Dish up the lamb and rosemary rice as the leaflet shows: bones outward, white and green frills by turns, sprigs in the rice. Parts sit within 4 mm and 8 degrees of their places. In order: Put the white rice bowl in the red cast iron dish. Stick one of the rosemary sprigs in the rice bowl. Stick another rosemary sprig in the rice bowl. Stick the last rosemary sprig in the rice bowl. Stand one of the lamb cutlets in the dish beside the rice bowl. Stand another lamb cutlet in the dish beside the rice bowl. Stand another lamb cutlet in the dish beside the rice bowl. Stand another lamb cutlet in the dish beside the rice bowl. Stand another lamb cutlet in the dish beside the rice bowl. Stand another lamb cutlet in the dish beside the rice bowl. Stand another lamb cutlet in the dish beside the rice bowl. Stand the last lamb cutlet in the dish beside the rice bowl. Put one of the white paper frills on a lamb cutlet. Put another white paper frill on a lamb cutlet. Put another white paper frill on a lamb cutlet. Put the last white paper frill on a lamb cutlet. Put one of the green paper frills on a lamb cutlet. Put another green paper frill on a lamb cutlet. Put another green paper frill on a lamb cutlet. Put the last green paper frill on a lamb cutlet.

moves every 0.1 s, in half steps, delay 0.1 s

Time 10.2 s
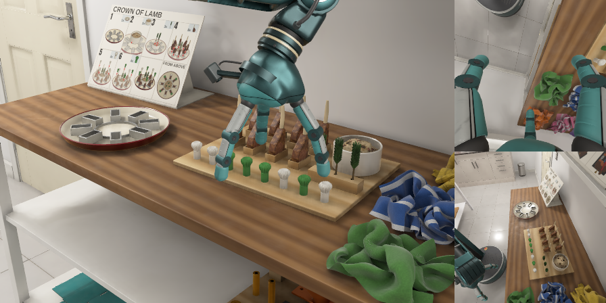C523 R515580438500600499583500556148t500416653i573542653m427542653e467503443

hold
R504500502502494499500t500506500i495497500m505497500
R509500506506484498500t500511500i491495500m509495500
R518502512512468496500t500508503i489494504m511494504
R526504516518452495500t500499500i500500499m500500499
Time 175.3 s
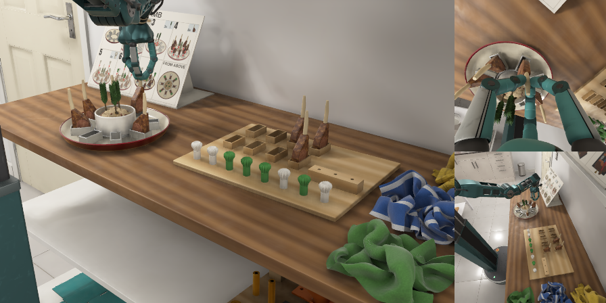C523 R439601626508599493580490440003t500483651i506504651m495503650e438541554

R500512500
R500512500
R500512500
R500512500
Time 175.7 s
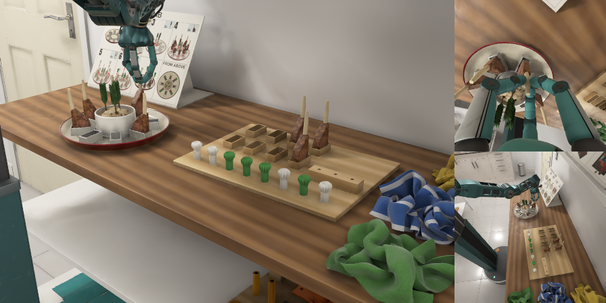C523 R439603626508599493580490440003t500483651i506504651m495503650e438541554

R500512500
R500510500
R500512500
R500510500
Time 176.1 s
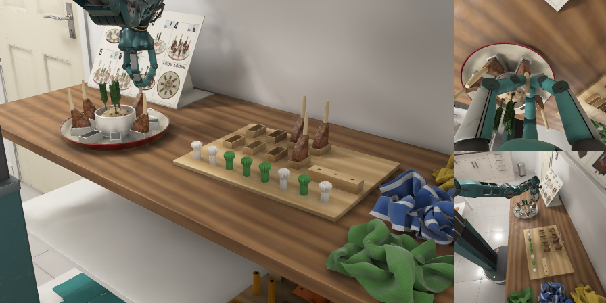C523 R439606626508599493580490441003t500483651i506504651m495503650e438541554

R500510500
R500512500
R500510500
hold
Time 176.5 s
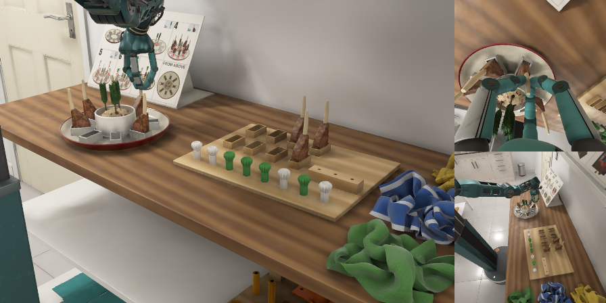C523 R439608626508599494580490441003t500483651i506504651m495503650e438540555

Rt500510496
hold
hold
R500500500500500500500
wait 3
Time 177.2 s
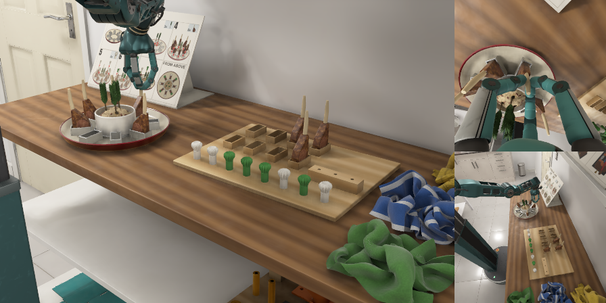C523 R439608627508600494580490440003t500484651i506504651m495503650e438540555

R500500500
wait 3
Rt500507496i490494493m509495494
Rt500503499i498499498m502499498
Rt500499500i502501500m498501500
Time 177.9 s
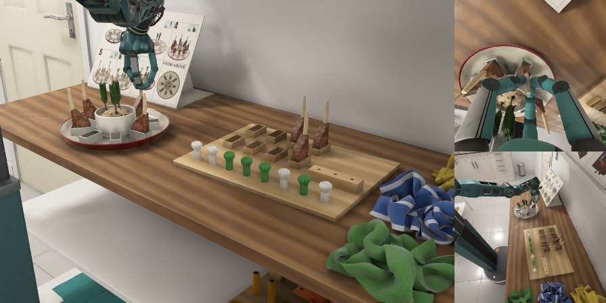C523 R439608627508600494580490440004t500483651i507504651m495503650e438539555

Rt500499500i503502500m497502500
Rt500498500
Rt500497500i502501500m498501500
Rt500494500i506504500m494504500
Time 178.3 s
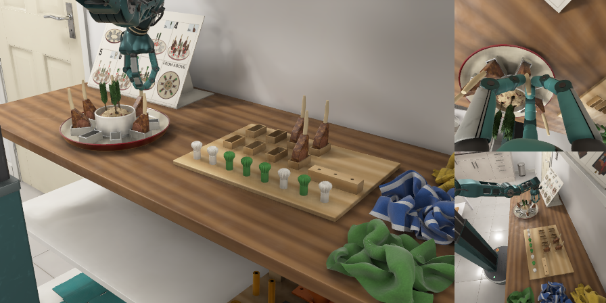C523 R439608627508600494580490440009t500482651i510506651m492505650e438539555

Rt500493501i510506501m489507502
Rt500496501m489506502
Rt500499501i507504501
Rt500501501
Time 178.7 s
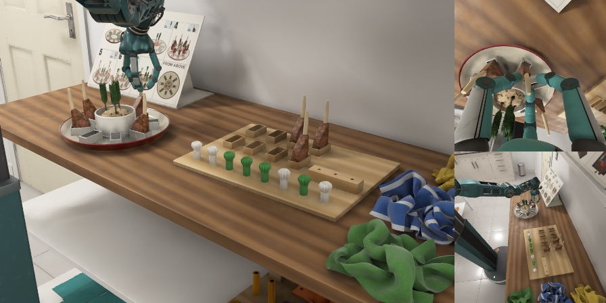C523 R439608627508600494580490440028t500475652i518511652m482510652e438539555

Ri501501500
Rt500501500
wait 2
R499486498t500499500i501500500m499501500
R500470496499500498500
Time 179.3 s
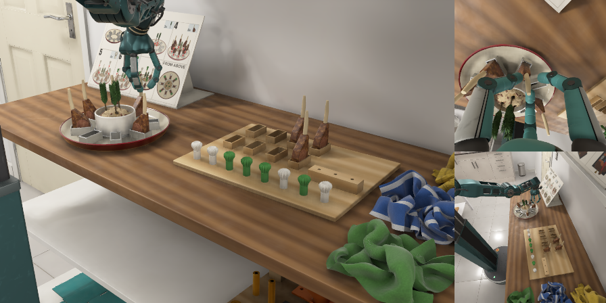C523 R439608627508600494580490440030t500477652i520512652m480512652e438539555

R504454494499498496500
R511444496502492493500
R529442493505482485500
R550448489508472476500
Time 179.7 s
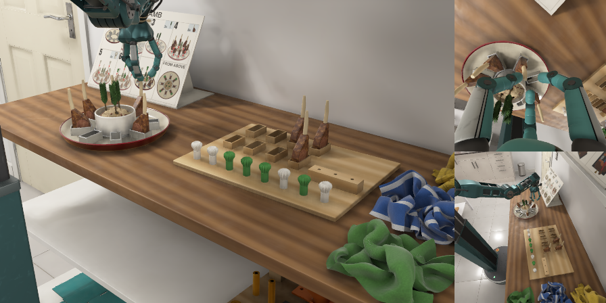C523 R441598626512599495581488443032t500476653i521512652m479512652e437542554

R573458483508460465500
R590468478507452457500
R601478474505448451500
R603486473502446450500
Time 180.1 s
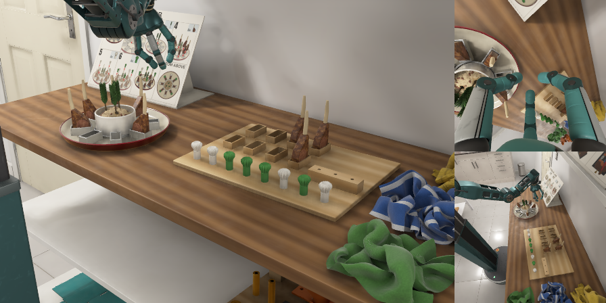C523 R457589623536593508589468467032t500475653i521512652m479512652e439547550

R605492472496446450500
R604494470492446452500
R605494468488444453500
R604496464483444455500
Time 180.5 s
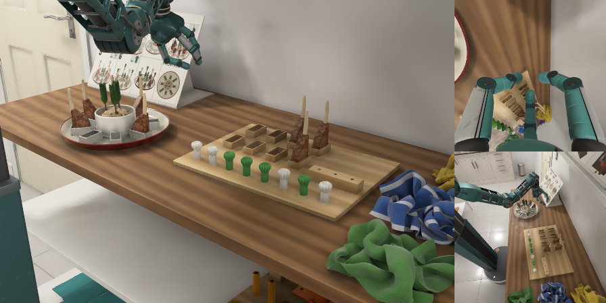C523 R479587617559577525579439502032t500475653i521512652m479512652e442554544

R603498462479444457500
R603498460473444459500
R599496457469444465500
R597494456466442468500
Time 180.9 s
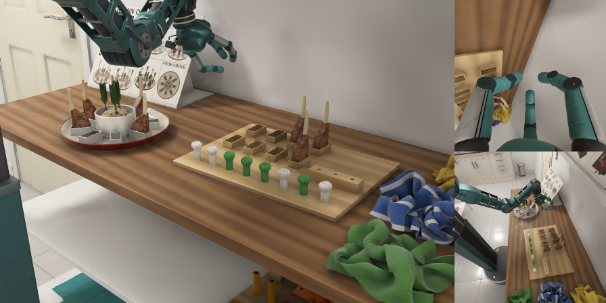C523 R501586610566563540550423540032t500475653i521512652m479512652e447559537

R593492453462442474500
R589490448457442478500
R586490445456442481500
R586490445456440485500
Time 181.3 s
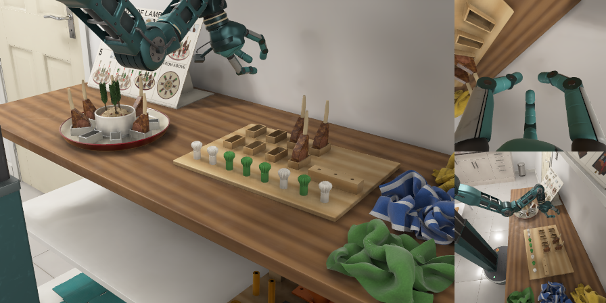C523 R520584600559565548513433573032t500475653i521512652m479512652e455560533

R583490442453440490500
R578490442452440493500
R576492441452438493500
R571492440455438494500
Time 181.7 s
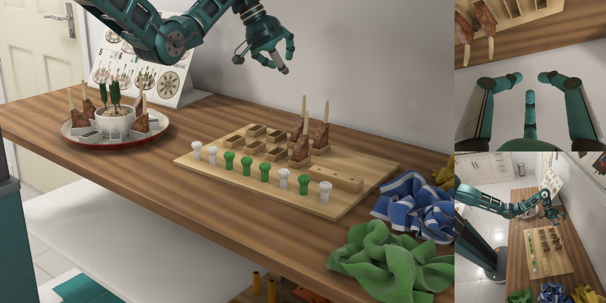C523 R536583588543577547474461588032t500475653i521512652m479512652e465556530

R569494439455436496500
R567500440455436496500
R565508441455436496500
R559516443458440497500
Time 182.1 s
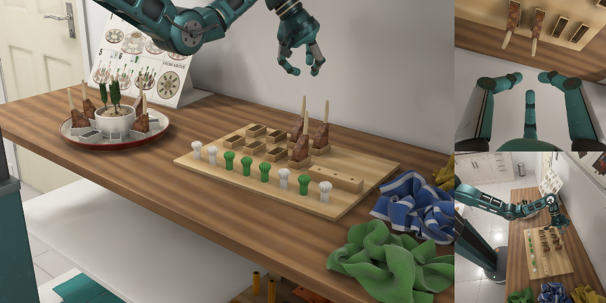C523 R550583575526590536435489575032t500475653i521512652m479512652e475550527

R548528453465450498500
R536538465473460497500
R522544479484476498500
R509540490493488498500
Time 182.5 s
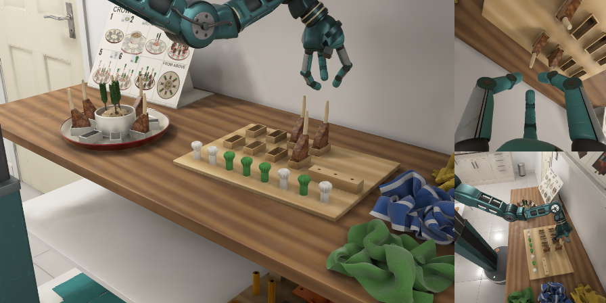C523 R559589566517596521414504550032t500475653i521512652m479512652e482546524

R503526497
R499510498
hold
hold
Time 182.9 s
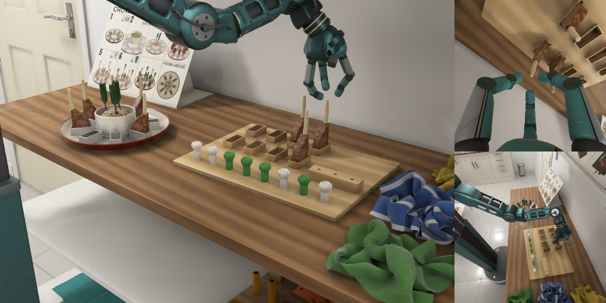C523 R560593565516597520412505548032t500475653i521512652m479512652e482546523

R501522502498502501500t500503500i498499500m502499500
R501546502t500505500i497498500m504498500
R501554502t500505500
R500546500t500505500i496498500m504498500
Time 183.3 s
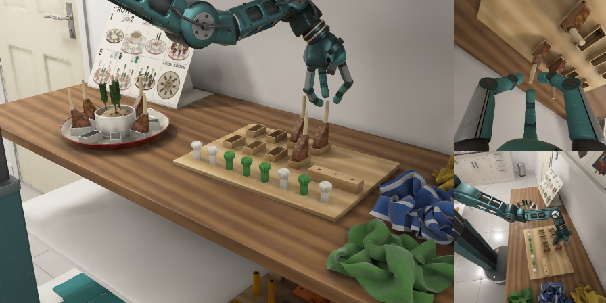C523 R560599565516597519413505548027t500479653i519511652m481511652e482546523

R500528500t500505500i496498500m504498500
Rt500505500m504498500
R500500500t500505500i496498500m504497500
Rt500505500i496498500m504497500
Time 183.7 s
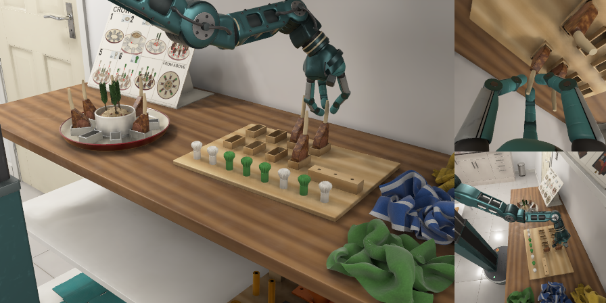C523 R560604565516597519413505548017t500485653i516509652m485509653e482546523

Rt500505500i496498500m505497500
Rt500505500i496498500m505497500
Rt500501500i496498501m501500500
Ri496498500
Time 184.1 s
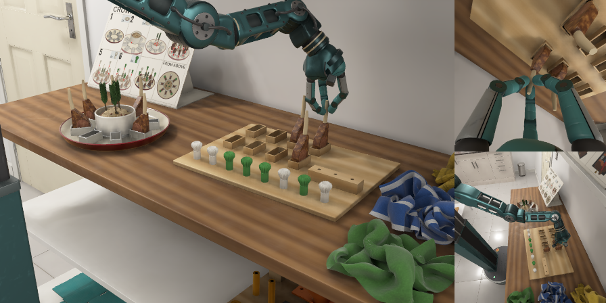C523 R560604565516597519413505549008t500490653i511507652m489507654e482546523

Rt500502499i499499499m503498498
Rt500511495i490494494m514492493
Rt500517491i483490488m521488487
Rt500517491i482490488m521488487
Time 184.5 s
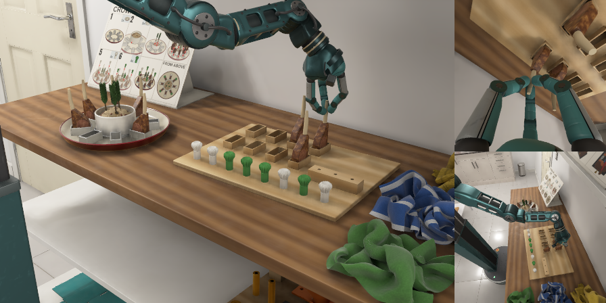C523 R560604565516597519413505549005t500491653i510506652m490506653e482546523

hold
Rt500515492m520488487
hold
hold
R500494500
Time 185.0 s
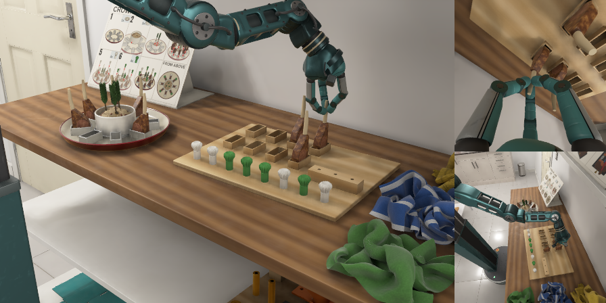C523 R560604565516597519413505549004t500492652i509505652m490506653e482546523

R500482500e500484500
R500466500e500466500
R500456500e500454500
R499462498t500516491i481489487m521488486e500460500
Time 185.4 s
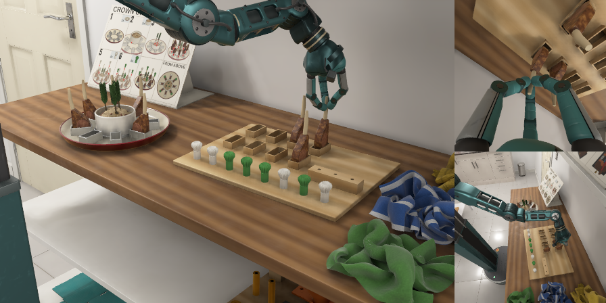C523 R560601565516597519413505549004t500492652i509505652m490506653e482543523

R499478498t500518490i479488485m523486484e500476500
R500492500t500515491i481489487m521488486
Rt500514492i482490488m520488487
hold
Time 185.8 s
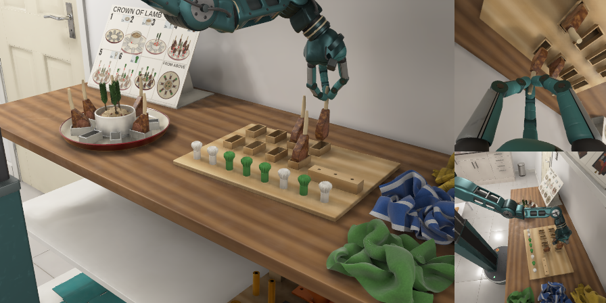C523 R560595565516597519413505549003t500492652i509505652m490506653e482537523

Ri482490488
hold
R498496511501502497500
R498494529503504492500
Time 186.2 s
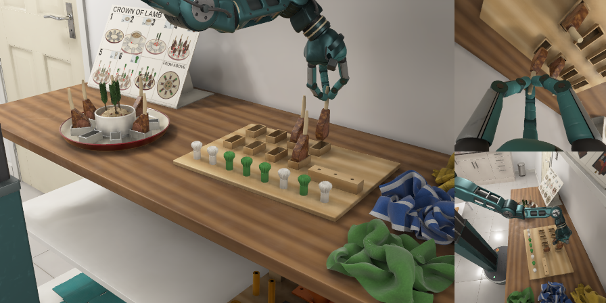C523 R560595565516597519413505549003t500492652i509505652m490506653e482537523

R492490552508510488500
R485486572511516485500
R468488577513524489500
R450492571514532497500
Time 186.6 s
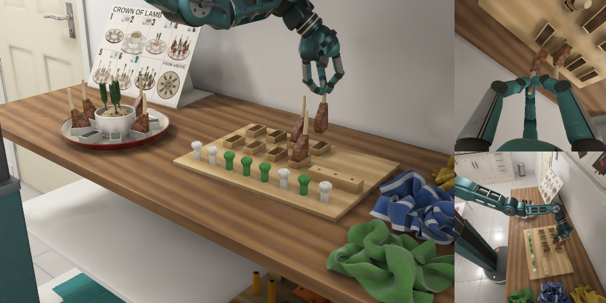C523 R559594574525594523417509555003t500492652i509505652m490506653e480535528

R430498557512542508500
R410502545508550516500t500515491i481490487m521488486
R398506535508558521500t500517490i478488485m523486484
R395508528511566522500t500519488i476487482m526485481
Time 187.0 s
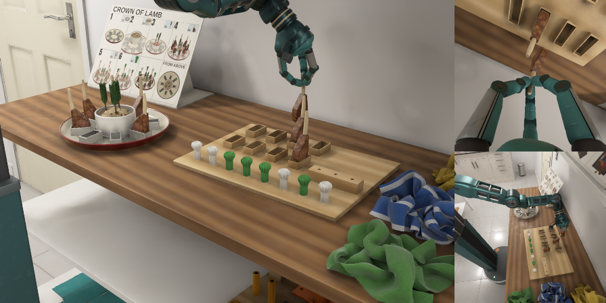C523 R546593587528593523435501576003t500492652i509505652m490506653e475530538

R404508522514572520500t500520487i475486481m527485480
R410510518515574518500i475486481
R416510515517576515500i475486481
R420510514517578515500
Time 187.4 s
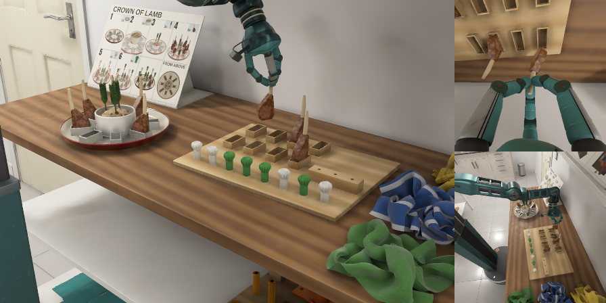C523 R526595592527594519479487597003t500492652i509505652m490505653e470524545

R426510514517578515500
R429508515516578513500
R431506516512578515500
R431506516510578515500
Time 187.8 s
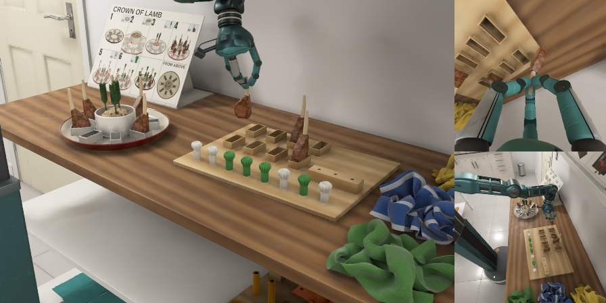C523 R510597595529595514533476591003t500493652i509505652m490505653e466523548

R431502516508580514500
R430504514506580515500
R432496513503578518500
R428494513499578520500
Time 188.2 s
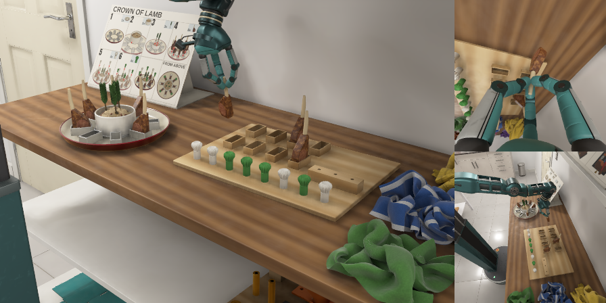C523 R496598598526597504578477558003t500493652i509505652m490505653e464523550

R421490513495576521500
R414486512493574522500
R407480508492572523500
R396476504489566521500
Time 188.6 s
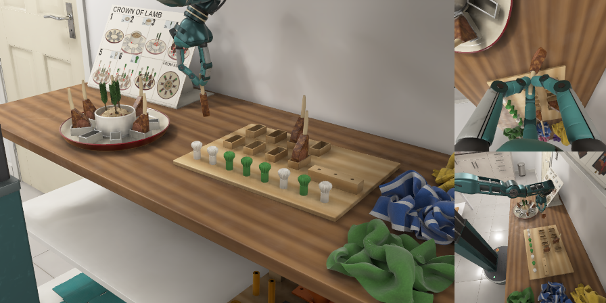C523 R480596600511599491599490509003t500493652i509505652m490505653e461528549

R383472498488558520500
R373468489491550516500
R368468476491542510500
R366470464491534505500t500519488i475487481
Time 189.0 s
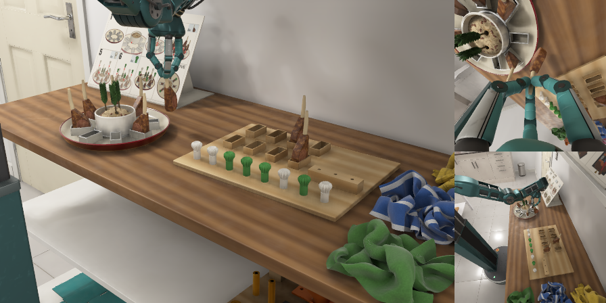C523 R456591600493598484595502468003t500493652i509505652m490506653e451542543

R370478452490526502500i475487481
R373488442489520500500i475487481
R381500443491512499500i475487481
R393510449498500501500i475487481
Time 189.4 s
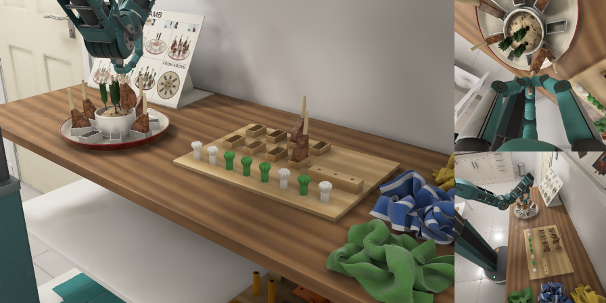C523 R429586591488597480586501450003t500492652i509505652m490506653e437556534

R410526462504490500500i475487481
R427540472509484501500t500513493i481491488m520489487
R453546484509486501500i481491488m520489487
R476546494507490502500i481491488m520489487
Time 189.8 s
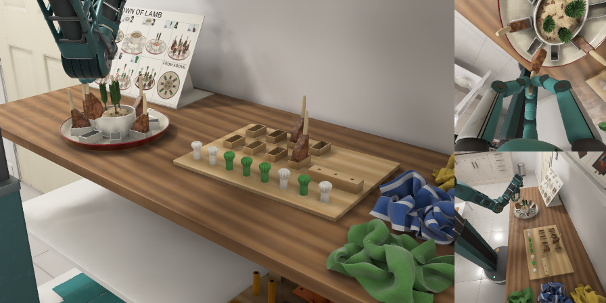C523 R410591582489598481589501454003t500492652i509505652m490506653e428563525

R493534498t500515492i480490487m521488486
R498516501503498501500t500514492i481491488m520489487
Ri481491488m520489487
Ri481491488m520489487
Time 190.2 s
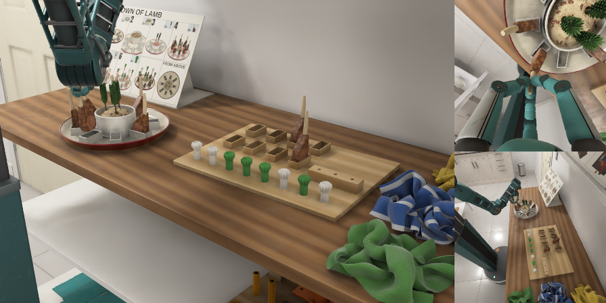C523 R407598582489598484591503458003t500492652i509505652m490506653e426565522

Ri481491488m520489487
R500502500501508497500i481491488m520489487
R501504502503520497500i481491487m520489487
R498508501503522497500i481491487m520489487
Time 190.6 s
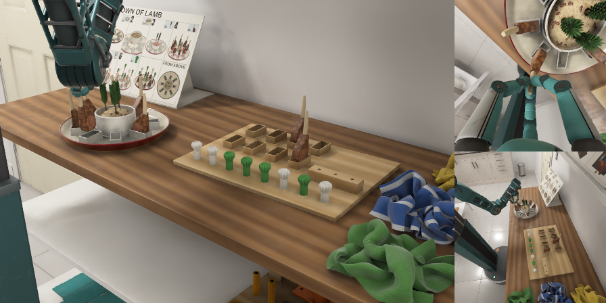C523 R406598582489598485590503456003t500492652i509505652m490506653e426565521

R500510500i481491487m520489487
R500510500i481491488m520489487
R502512499i481491488m520489487
R500512500i481491488m520489487
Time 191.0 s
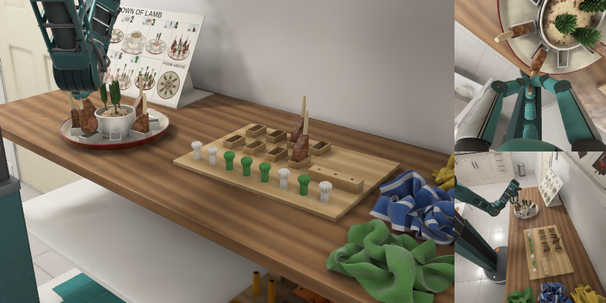C523 R406600582490599487585502448003t500492652i509505652m490506653e426567518

R500512500i481491487m520489487
R500512500i481491487m520489487
R500512500i481491487m520489487
R500512500i481491487m520489487
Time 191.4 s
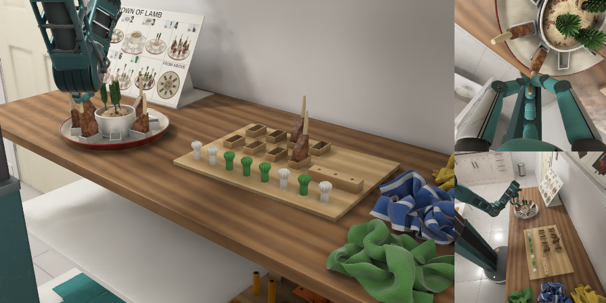C523 R406602582490599487585502448003t500492652i509505652m490506653e426567518

R500512500i481491487m520489487
R500512500i481491488m520489487
R500510500i481491488m520489487
R500508500i481491487m520489487
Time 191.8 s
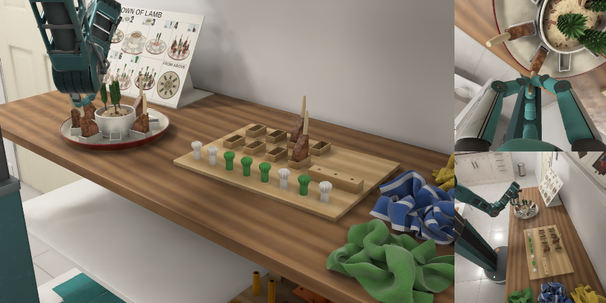C523 R406605582490599487585502448003t500492652i509505652m490506653e426567517

Ri481491487m520489487
Ri481491487m520489487
Ri481491487m520489487
Ri481491487m520489487
Rt500508496i489495494m511494494
Rt500501500i499499500m501499500
Rt500499500i501500500m499500500
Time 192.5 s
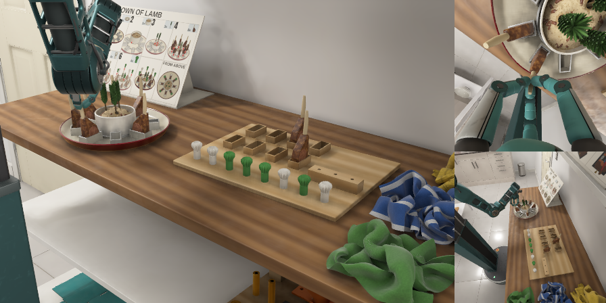C523 R406606582490599487585502448004t500492652i509505652m490506653e426568517

Rt500498500i501501500m499501500
Rt500498499i501501499m499501499
Rt500498499i502501499m498501499
Rt500494499i505503499m496503499
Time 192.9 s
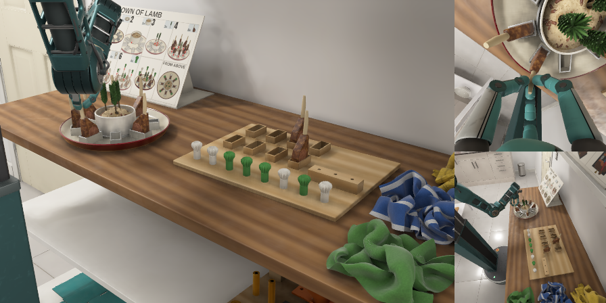C523 R406606582490599487585502448009t500489652i512507652m488507653e426568517

Rt500494500i505503500
Ri503501501m498501500
Ri500500501
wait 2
R500482500t500497500i502501500m498501500
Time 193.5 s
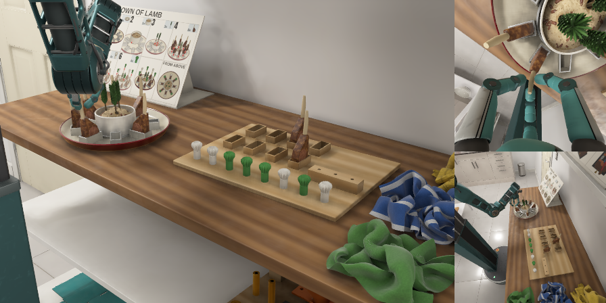C523 R406606582490599487585502448019t500483652i515509652m485509652e426568517

R502464499t500493500i506503500m494503500
R504446500504498499500
R509442501506496498500
R522444502515488494500
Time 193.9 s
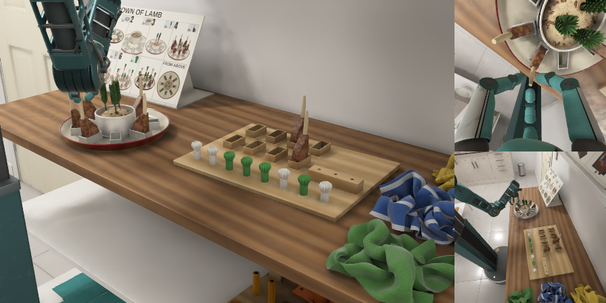C523 R407600582490599488586503448028t500477652i519511652m481511652e426567518

R541450506525480488500
R561458509540468480500
R580468512547460473500
R590478512550456468500
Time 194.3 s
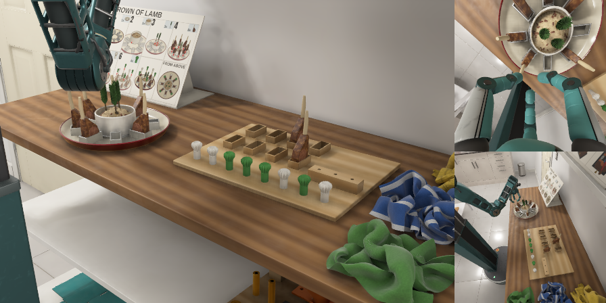C523 R415589584498600505592504461032t500476652i521512652m479512652e428567518

R596484510549454462500
R596490510545454455500
R596494510541456452500
R598496509536454448500
